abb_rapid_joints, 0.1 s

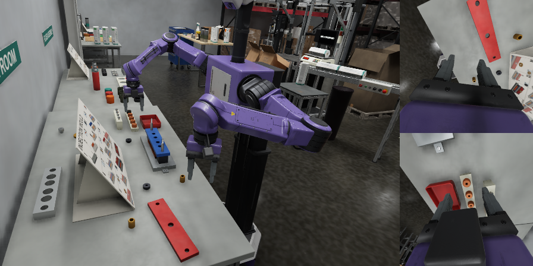R joints 124 52 47 108 -50 -83 -20, 486 -255 126, 0 0 -100, 100 0 0, 72. L joints 150 98 41 112 -47 -128 -56, 401 469 180, 1 0 -100, 88 -48 0, 54. Torso joints 781. Base. Camera 677 1049 635, -37 -82 -44, -92 37 8
T_ROB_R: MoveAbsJ [124.2,52.0,47.0,108.1,-50.4,-83.4,-20.2], vmax, fine, tool0;
T_ROB_R: g_MoveTo 71.9;
T_ROB_L: MoveAbsJ [150.1,98.1,41.0,111.9,-46.8,-128.3,-56.0], vmax, fine, tool0;
T_ROB_L: g_MoveTo 53.8;
Set_torso [780.7];
Set_base [0.0,0.0,0.0];

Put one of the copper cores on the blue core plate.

T_ROB_R: MoveAbsJ [118.9,52.1,46.6,107.3,-56.3,-78.7,-21.2], vmax, fine, tool0;
T_ROB_L: MoveAbsJ [150.1,98.1,41.0,111.9,-46.9,-128.2,-56.0], vmax, fine, tool0;
Set_base [-0.1,0.0,0.0];
